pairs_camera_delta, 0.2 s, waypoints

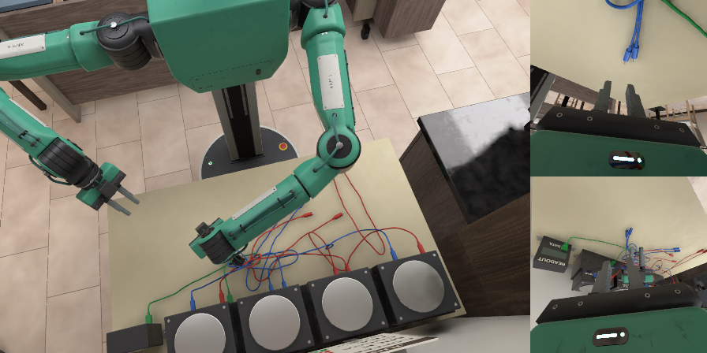R -361 78 902, 47 58 67, 51 -80 33, 26. L -180 170 1022, -31 1 95, -72 65 -24, 26. Base. Camera 1098, -4 -40 -91

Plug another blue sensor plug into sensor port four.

R: position x=+0 y=+0 z=+0 | L: position x=-11 y=+14 z=+20 rotation rx=-0.2 ry=+1.8 rz=+3.6 | base forward=+0 left=+0 turn_left=+0.0
